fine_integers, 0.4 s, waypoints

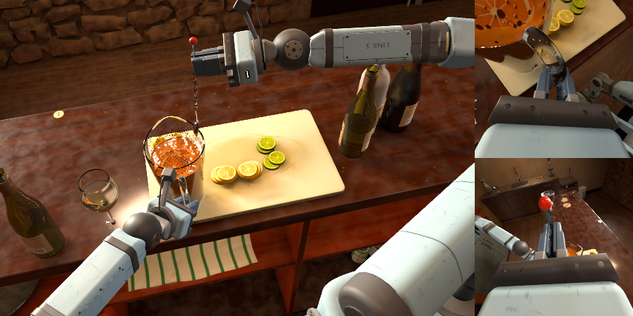R 548 283 1455, 16 98 -10, 99 -16 2, 4. L 462 354 1124, 60 -56 -57, -69 -72 -1, 16. Camera -114 349 1984, 62 -12 -77, -22 -97 -3
54809,28335,145450,-14042,-12118,-12804,428,46241,35414,112390,23343,-9523,12301,1594

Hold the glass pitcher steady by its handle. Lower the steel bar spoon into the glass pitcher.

54850,28364,145429,-14042,-12117,-12801,43,46300,35392,112301,23336,-9452,12188,15
